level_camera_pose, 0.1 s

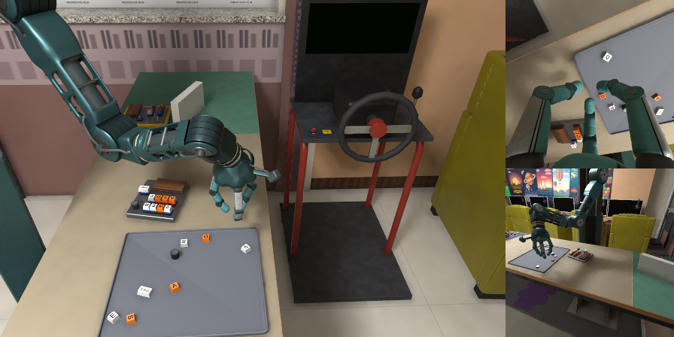R -37 602 672, -1 100 1, -74 0 -68, 26, tips 0 -21 152, 19 11 152, -18 11 153. Base. Camera 1495, 0 58 81, 100 -1 0
R491650418499600501426500432026t500500500i500500500m500500500 B500500500

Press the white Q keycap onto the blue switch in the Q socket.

R497656410500600500424500436026
